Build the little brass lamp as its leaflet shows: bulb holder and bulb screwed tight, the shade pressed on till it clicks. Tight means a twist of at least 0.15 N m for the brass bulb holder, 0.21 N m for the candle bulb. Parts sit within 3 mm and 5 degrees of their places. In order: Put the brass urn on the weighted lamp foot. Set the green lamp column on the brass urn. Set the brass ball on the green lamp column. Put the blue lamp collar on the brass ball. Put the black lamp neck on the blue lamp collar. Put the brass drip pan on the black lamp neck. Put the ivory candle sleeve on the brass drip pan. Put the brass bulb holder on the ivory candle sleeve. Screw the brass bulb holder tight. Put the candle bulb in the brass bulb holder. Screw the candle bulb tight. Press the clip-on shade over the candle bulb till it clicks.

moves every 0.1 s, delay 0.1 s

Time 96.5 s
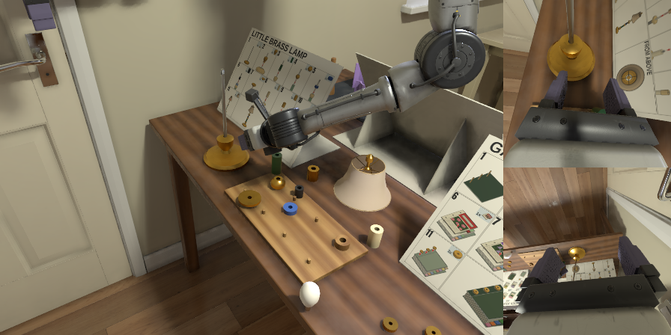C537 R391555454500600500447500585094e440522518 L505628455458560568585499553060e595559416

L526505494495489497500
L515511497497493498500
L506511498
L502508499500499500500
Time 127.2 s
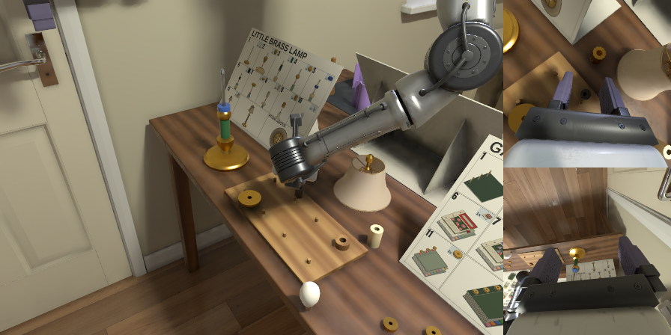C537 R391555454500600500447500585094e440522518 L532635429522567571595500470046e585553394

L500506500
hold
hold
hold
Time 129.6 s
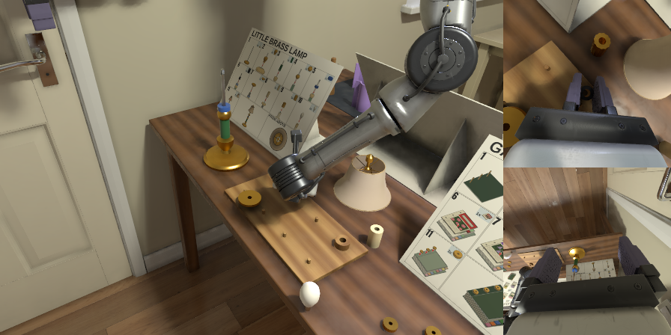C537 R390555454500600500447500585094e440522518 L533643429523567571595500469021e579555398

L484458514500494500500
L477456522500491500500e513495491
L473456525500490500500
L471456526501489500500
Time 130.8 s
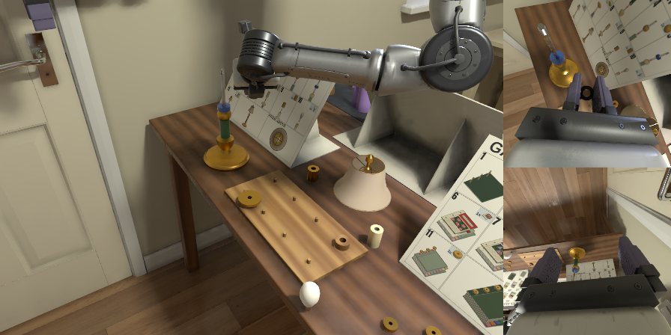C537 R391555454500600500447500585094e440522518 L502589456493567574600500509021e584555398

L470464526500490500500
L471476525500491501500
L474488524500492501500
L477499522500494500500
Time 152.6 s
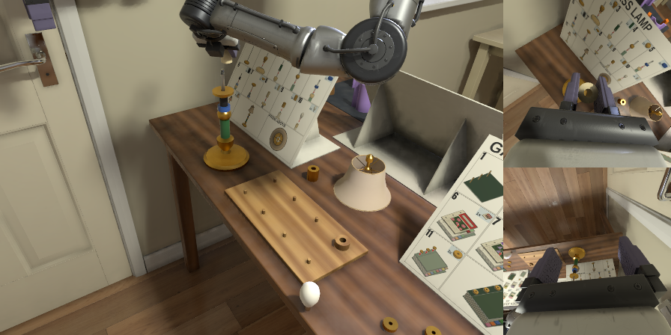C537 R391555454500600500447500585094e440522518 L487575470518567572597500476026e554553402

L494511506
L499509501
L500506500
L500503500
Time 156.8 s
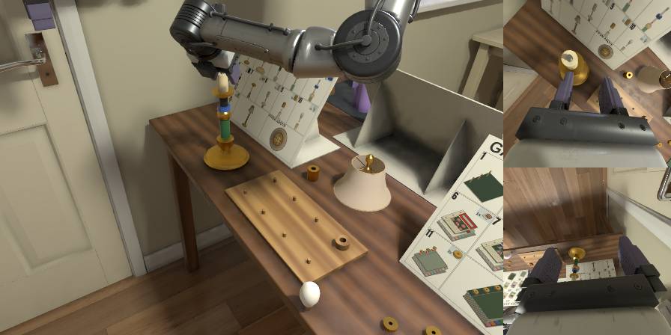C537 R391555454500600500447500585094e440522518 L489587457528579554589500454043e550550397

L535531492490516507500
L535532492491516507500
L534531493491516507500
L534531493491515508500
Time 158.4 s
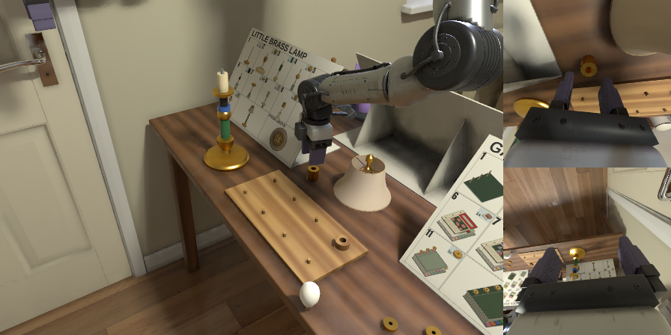C537 R391555454500600500447500585094e439522518 L543639446501600500522500402043e582550389

L501511499
L499505500
hold
hold
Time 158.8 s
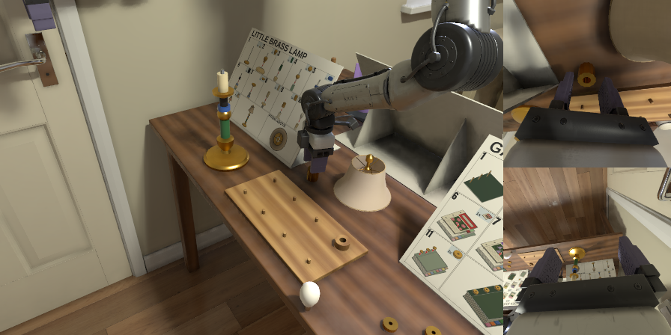C537 R391555454500600500447500585094e440522518 L543643446500600500520500402043e582551391

hold
L500509500500500500496
L500518500
L500521501
L500518501
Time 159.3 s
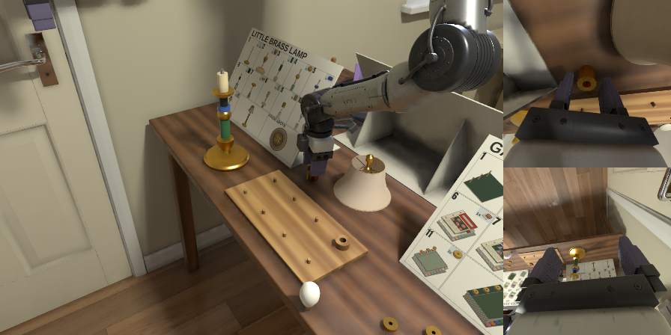C537 R391555454500600500447500585094e440522518 L543647446500600500520500402043e581552393

L500510500
hold
L500500500
hold
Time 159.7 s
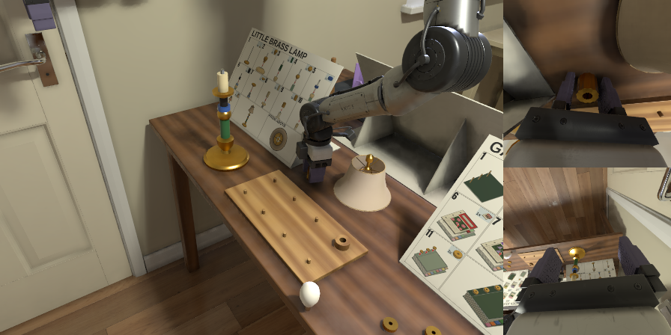C537 R391555454500600500447500585094e440522518 L543652446500600500521500402039e581554395

hold
hold
L500500500500500500484
hold
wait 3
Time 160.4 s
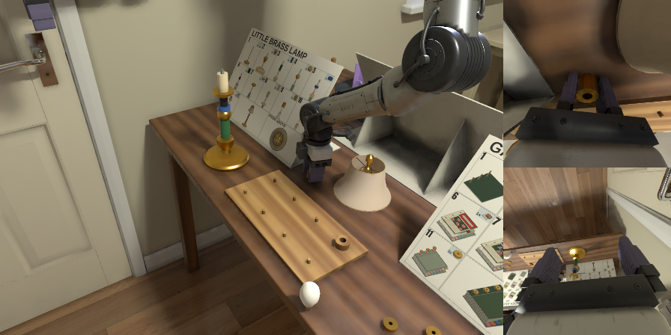C537 R391555454500600500447500585094e440522518 L543652446500600500521500402030e581554395

hold
L500498500
L500487500
L498474500500500500490e502493485
L491462503e498492484
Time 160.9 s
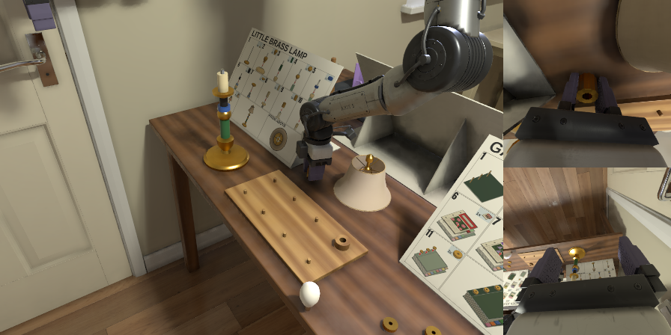C537 R391555454500600500447500585094e440522518 L543650447500600500520500402029e581553394

L482457507500499500500e494493487
L474454511500498500500e488495492
L470454512
L467453512500499500500
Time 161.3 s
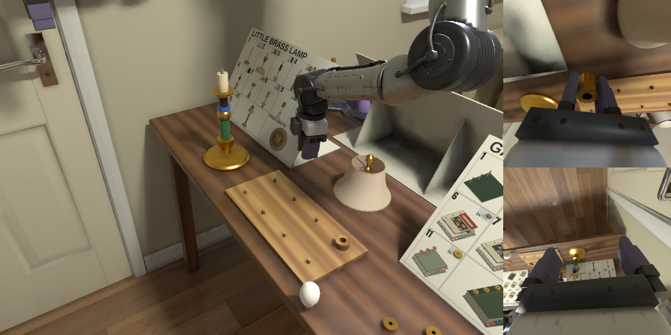C537 R391555454500600500447500585094e440522518 L537633449500600500522500402029e579550389

L467454512500498500500
L468454513
L468454513500499500500e471500504
L468454513500499500500e468499505
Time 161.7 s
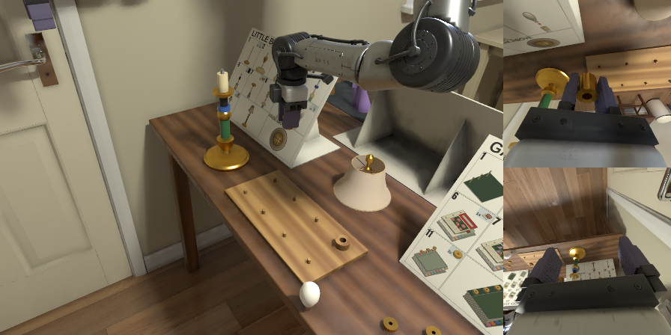C537 R391555454500600500447500585094e440522518 L524613454500600500524500403029e571550389

L468454512500498500500e467499508
L468454513e466498511
L468454513500498500500
L467455513
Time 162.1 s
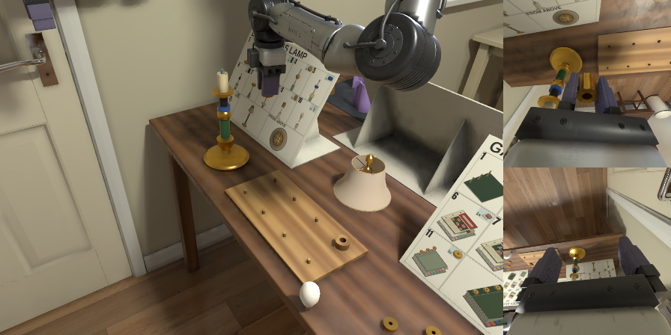C537 R391555454500600500447500585094e439522518 L511594459500600500526500403029e557549392

L468458513500499500500e461494516
L467468513500499500500e456487511
L466480513500499500500e453480506
L467491512500499500500e459479505
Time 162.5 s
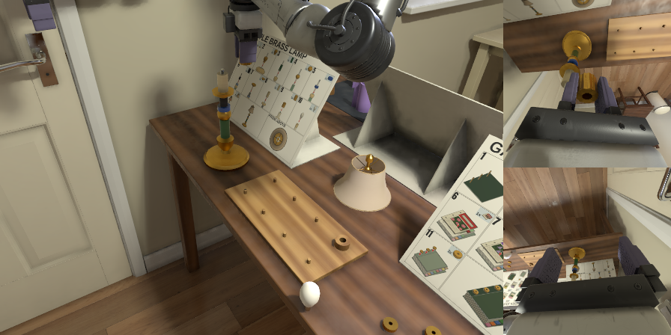C537 R391555454500600500447500585094e440522518 L497577464500600500527500404029e541547397

L471498511500499500500e471486509
L481504508e485494509
L489507505
L496507502
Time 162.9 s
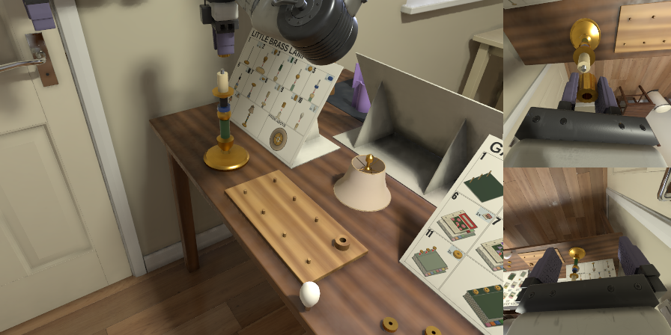C537 R390555454500600500447500585094e440522518 L485575469500600500529500404029e528541400

L499504501
L500502500
hold
hold
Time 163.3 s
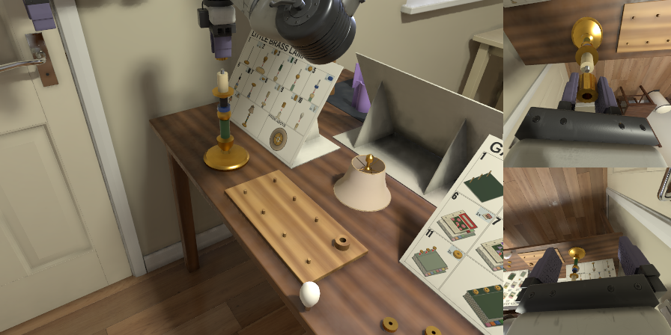C537 R391555454500600500447500585094e440522518 L484577469500600500529500404029e528541401

hold
L500506500
L500513500
L500516500
L500513499
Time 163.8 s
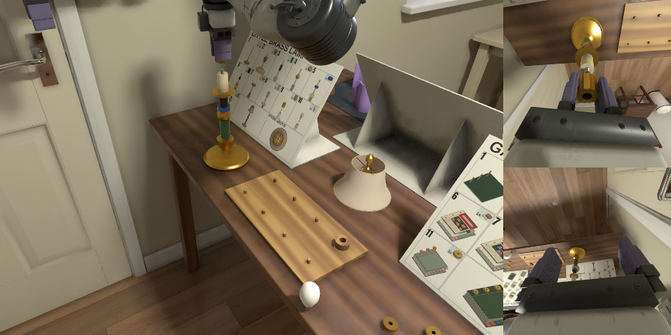C537 R391555454500600500447500585094e440522518 L484580469500600500529500404029e529541401

L500510500
L500507500
L500506500
L500506500
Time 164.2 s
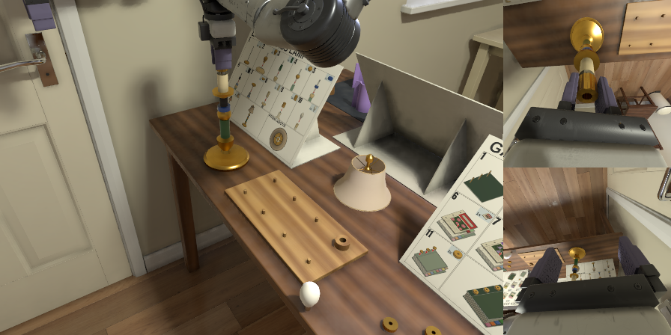C537 R391555454500600500447500585094e440522518 L484584469500600500529500404029e530543402

hold
hold
hold
L500501500500522500500
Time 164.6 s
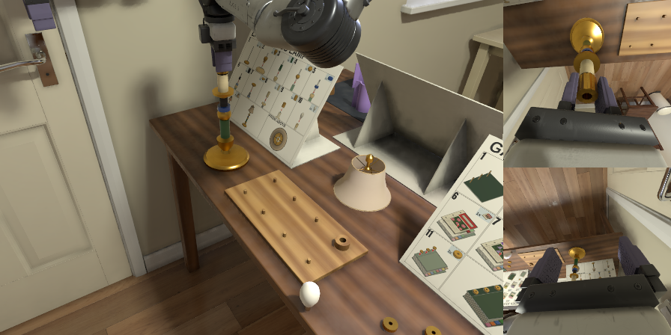C537 R391555454500600500447500585094e440522518 L484586469500600500529500404029e530543402

L499501500500544500500
L499501500500555500500e477476486
L500501500500556500500
L500501500500557500500
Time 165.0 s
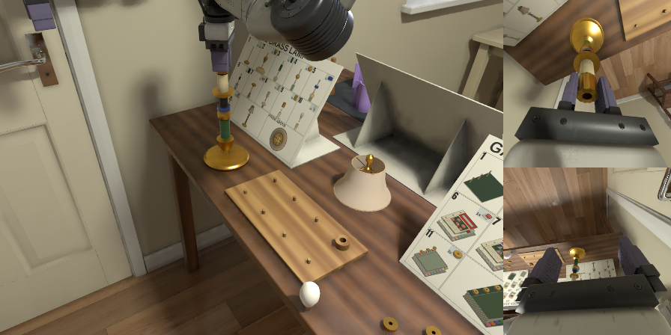C537 R391555454500600500447500585094e440522518 L484586469500600500479500402029e525537398

L500501500500557500500
L500501500500557500500
L500501500500556500500e479474496
L500501500500556500500
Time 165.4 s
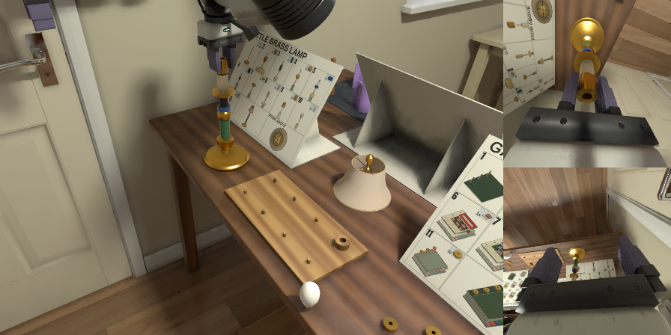C537 R391555454500600500447500585094e440522518 L484586469500600500415500448029e516527395

L500501500500556500500
L500501500500556500500
L500501500500557500500
L500501500500557500500
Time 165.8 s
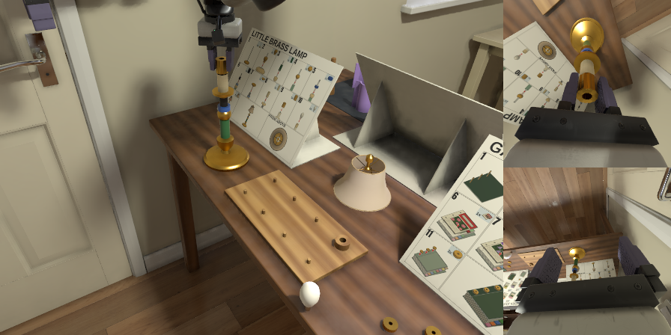C537 R391555454500600500447500585094e440522518 L484586469500600500403500525029e508517395

L500501500500556500500
L501501500500556500500e483475507
L501501500500556500500
L501501500500557500500
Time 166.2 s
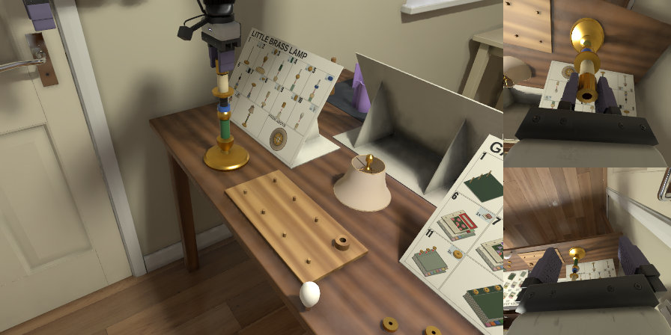C537 R391555454500600500447500585094e440522518 L484586469500600500452500588029e501507396

L501501500500556500500
L501501499500556500500
L500501499500556500500
L500501499500557500500e494490506
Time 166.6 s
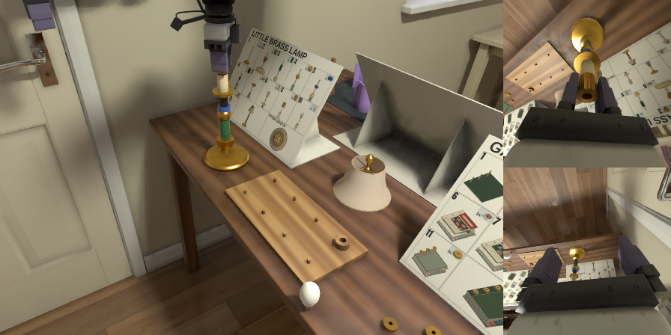C537 R390555454500600500447500585094e440522518 L484586469500600500530500595029e495498400

L500501499500553500500
L500501499500534500500
hold
hold
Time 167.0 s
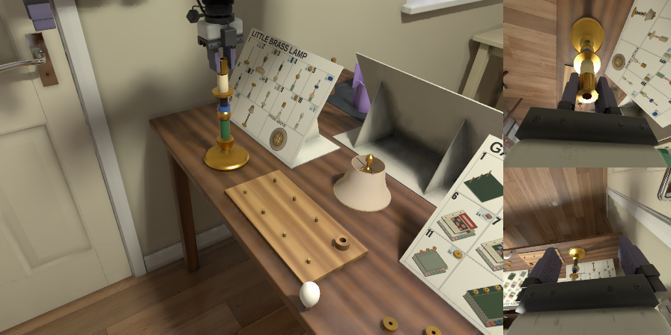C537 R391555454500600500447500585094e440522518 L484586469500600501584500554029e493493403

hold
L500501499500500500514
L500501499500500500509
hold
hold
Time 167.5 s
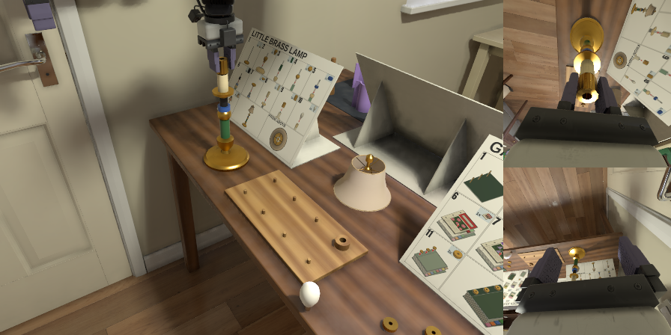C537 R391555454500600500447500585094e440522518 L484586469500600500585500552034e493492403

L500500500500499500500
hold
hold
hold
L500500501500488500500
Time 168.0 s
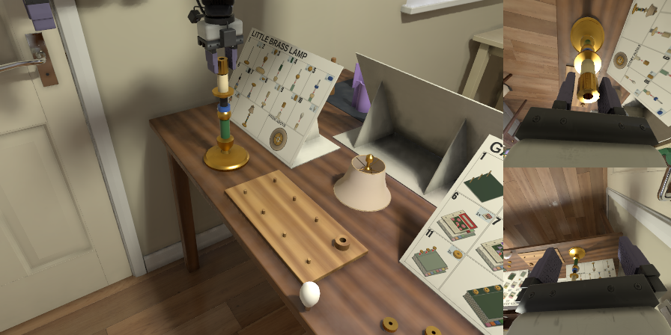C537 R391555454500600500447500585094e440522518 L484586469500600500585500553038e493493403

L500500501500466500500
L501500500500449500500
L500500500500443500500
L500500500500443500500
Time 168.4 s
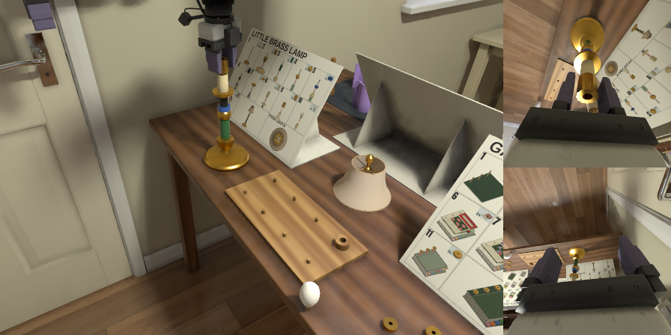C537 R391555454500600500447500585094e440522518 L484586469500600500556500583038e495497400

L500501500500443500500
L500501500500443500500
L500500501500443500500
L500500500500443500500
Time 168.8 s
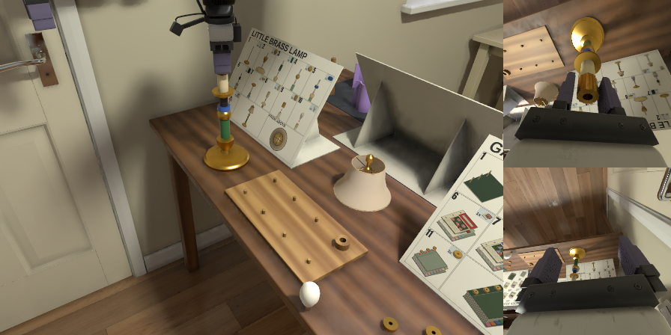C537 R391555454500600500447500585094e440522518 L484586469500600500478500597038e501507396

L500500500500443500500
L500501500499443500500
L500501500499443500500
L500501500500443500500
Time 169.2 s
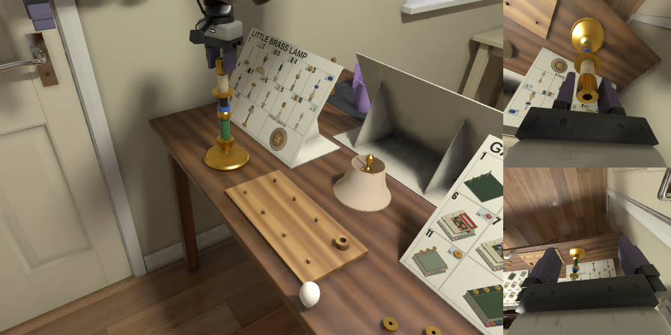C537 R391555454500600500447500585094e440522518 L484586469500600500413500550038e508518394

L500500500500443500500
L500500500500443500500
L500500501500444500500
L500500501500444500500
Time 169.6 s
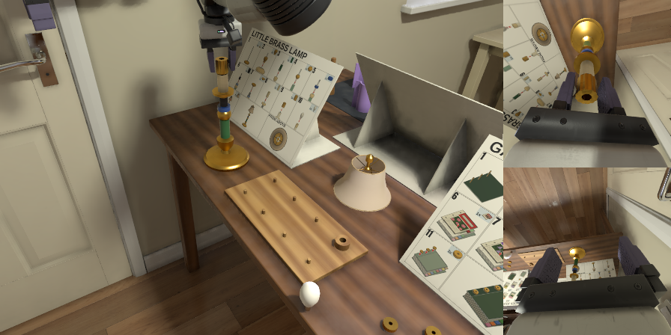C537 R391555454500600500447500585094e440522518 L484586469500600500405500470038e517528395

L500500500500443500500e520522508
L500501500499443500500
L500501500499443500500
L501500501500443501500
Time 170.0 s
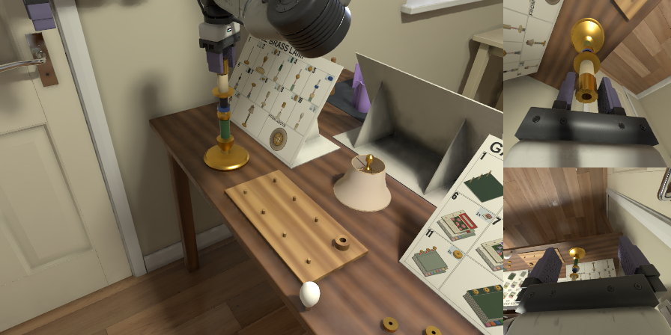C537 R391555454500600500447500585094e440522518 L484586469500600500457500410038e525538399

L501500500500443501500
L500500500500443500500e522520518
L500500501500443500500
L500500500500443500500
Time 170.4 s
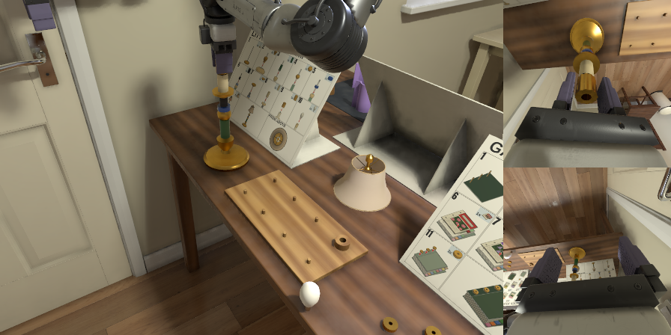C537 R391555454500600500447500585094e440522518 L484586469500600500537500407038e535547406

L501501500500444500500
L500500500499444500500e521516527
L499500501499443500500
L499500500500455500500
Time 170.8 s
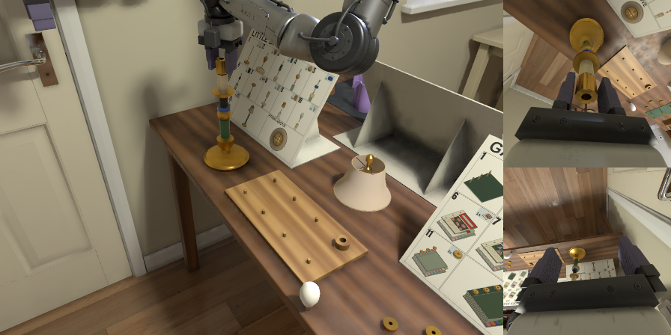C537 R391555454500600500447500585094e440522518 L484586469500600500593500463038e545555416

L501500500500477500500
hold
L499500500
hold
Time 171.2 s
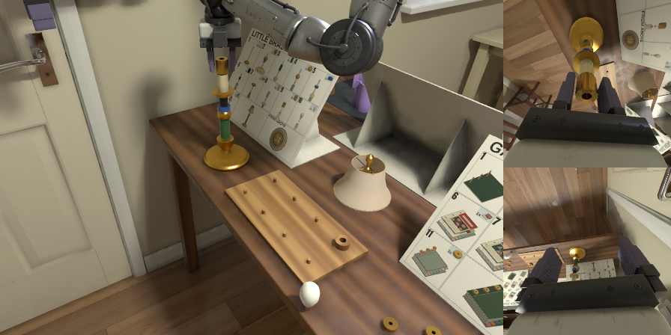C537 R391555454500600500447500585094e439522518 L484586469500600500600500504038e550558423

L500500501500501500485
hold
hold
hold
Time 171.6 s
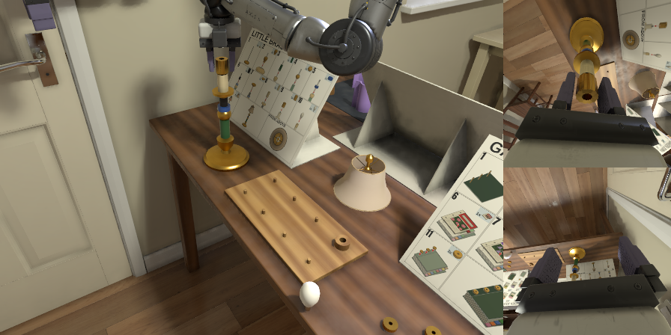C537 R391555454500600500447500585094e439522518 L484586469500600500600500503035e549558424

hold
hold
L500500500500512500500e494496490
L500500500500534500490
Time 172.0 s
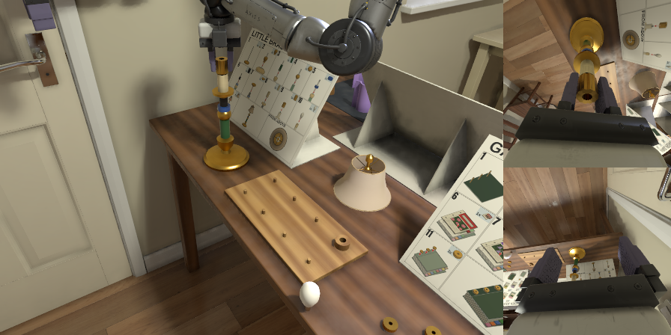C537 R391555454500600500447500585094e439522518 L484586469500600500600500502030e549558423

L500500500500551500500
L500500500500556500500e477484470
L500500500500557500500
L500500500500557500500
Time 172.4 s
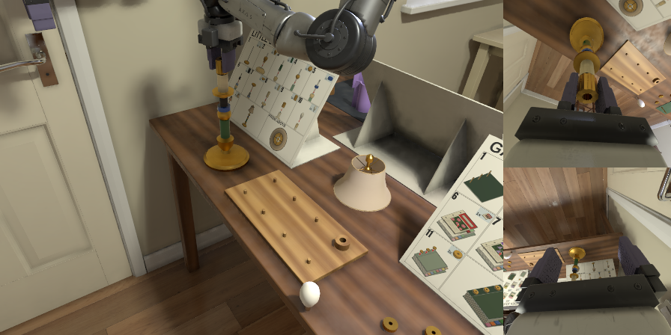C537 R391555454500600500447500585094e440522518 L484586469500600500577500436030e542553413

L500500500500557500500e476480476
L500500500501557500500
L500500500501557500500
L500500500500557500500
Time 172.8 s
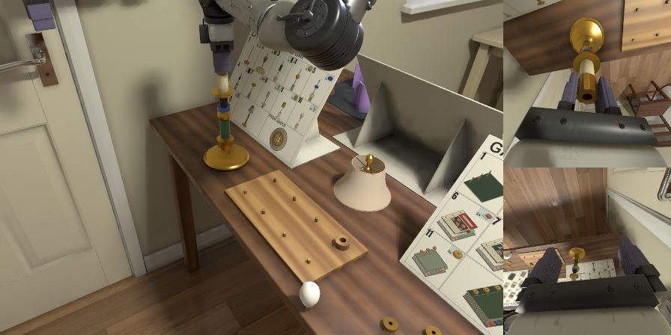C537 R391555454500600500447500585094e440522518 L484586469500600500505500400029e532545403

L500500500500557500500e477475485
L500500500500556500500
L500500500500556500500
L500500500500557500500
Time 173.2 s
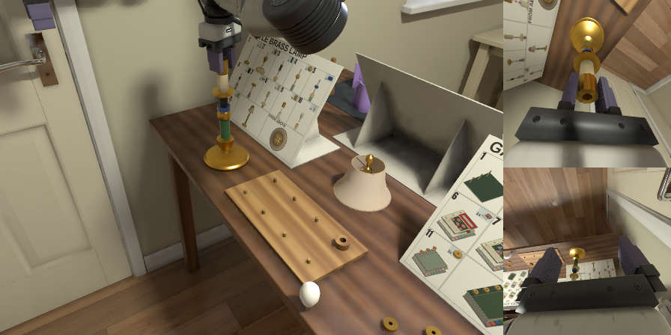C537 R390555454500600500447500585094e440522518 L484586469500600500431500428029e523535398

L500500499500557500500
L500500499500557500500
L500500499500557500500e478473497
L500500499500557500500
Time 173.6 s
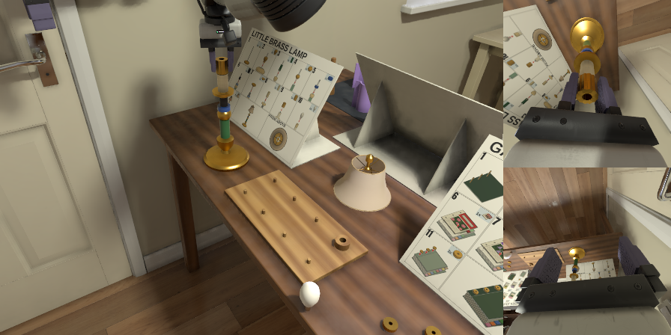C537 R391555454500600500447500585094e440522518 L484586469500600500400500502029e515525395

L500500499500557500500
L500500499499557500500
L500500499499557500500
L500500499500557500500
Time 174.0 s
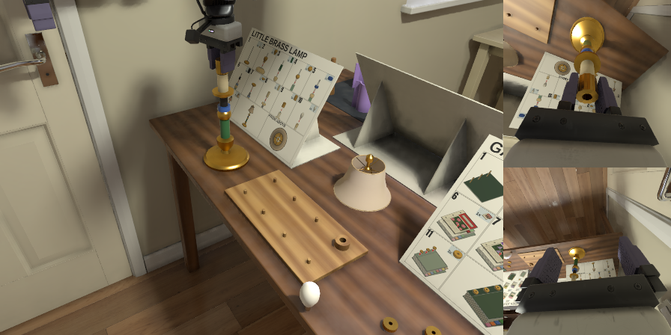C537 R391555454500600500447500585094e440522518 L484586469500600501433500574029e506515395

L500500499500557500500
L500500499500557501500
L500500499500557501500
L500500500500557501500
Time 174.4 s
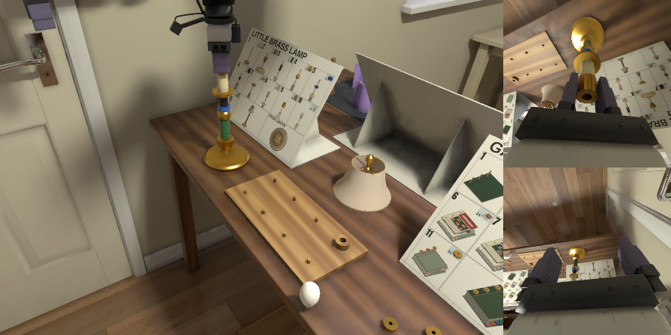C537 R391555454500600500447500585094e440522518 L484586469500600500509499600029e500505397

L499500500500557501500
L500500500500557501500
L500500499500545501500
L500500499500524500500
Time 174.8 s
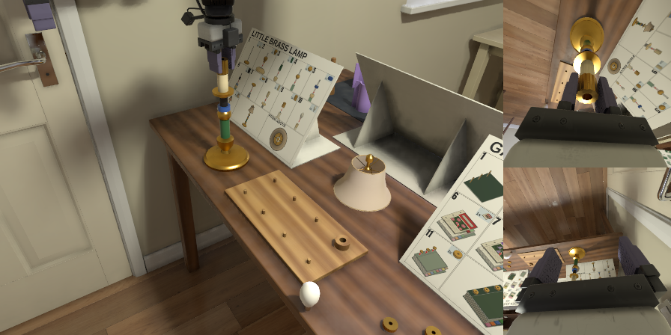C537 R391555454500600500447500585094e440522518 L484586469500600500578499562029e494496401

hold
hold
hold
L500500500500499500515
L500500500500499500509
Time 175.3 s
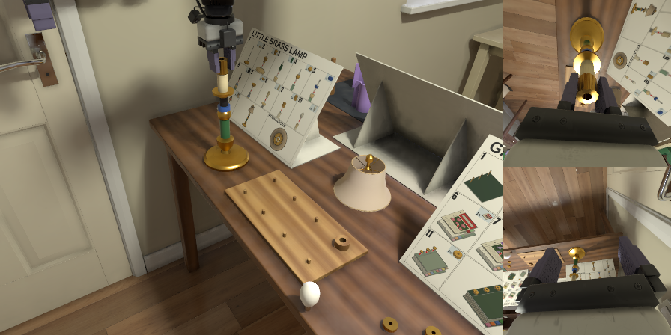C537 R391555454500600500447500585094e440522518 L484586469500600500585499552029e493493403

hold
hold
L500500501500488500500
L500500500500466500500
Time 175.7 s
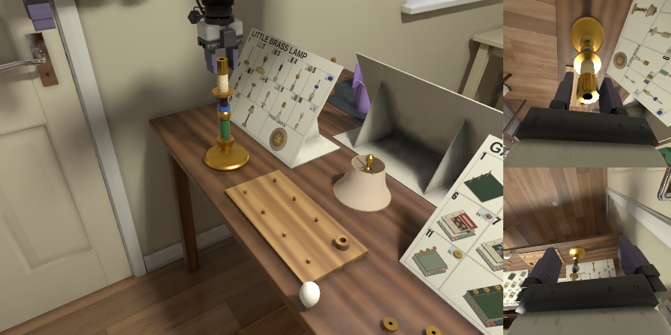C537 R391555454500600500447500585094e439522518 L484586469500600500584500554039e493494402

L500500500500449500500
L500500500500443500500
L500500501500443500500
L500500500499443500500e512520493
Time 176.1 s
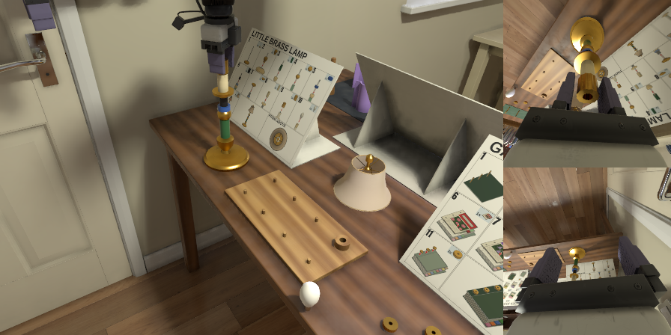C537 R391555454500600500447500585094e440522518 L484586469500600501528499596038e497501399

L500500500499443500500
L499500500500443501500
L500501500500443501500
L501501500500443500500
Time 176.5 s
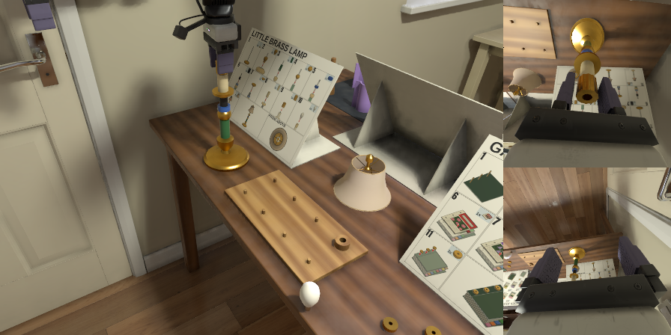C537 R391555454500600500447500585094e440522518 L484586469500600500449500586038e503510396

L500500501500443500500
L500500500500443500500
L500500500500443500500
L501500500500443500500
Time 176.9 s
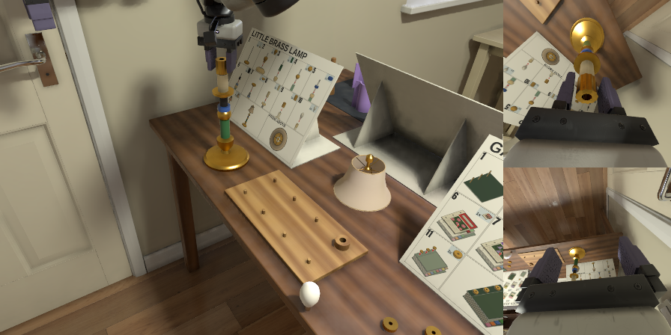C537 R391555454500600500447500585094e440522518 L484586469500600500402500521038e510520394

L500500500500443500500e518522503
L500501500500444500500
L500501500500444500500
L501501500500443500500
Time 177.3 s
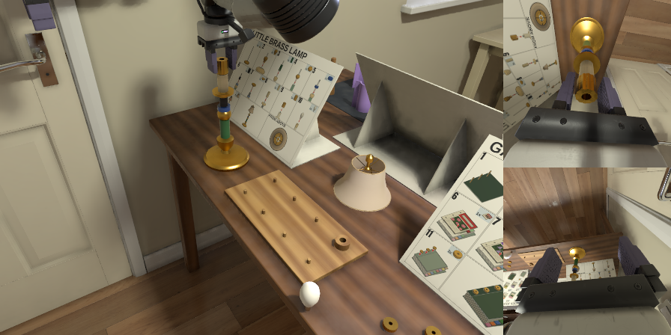C537 R390555454500600500447500585094e440522518 L484586469500600501418500443038e518530395

L500500500500443500500
L500500501500443500500
L500500501499443500500e520521514
L500500501499443500500
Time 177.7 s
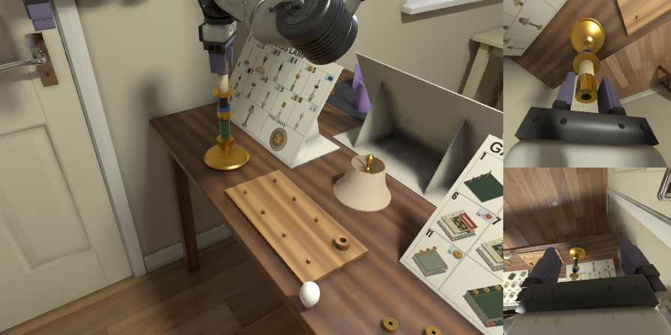C537 R391555454500600500447500585094e440522518 L484586469500600501486501401038e528540400

L499500500500443500500
L500501500500443500500
L501501500500443500500e523519522
L500500501500443501500
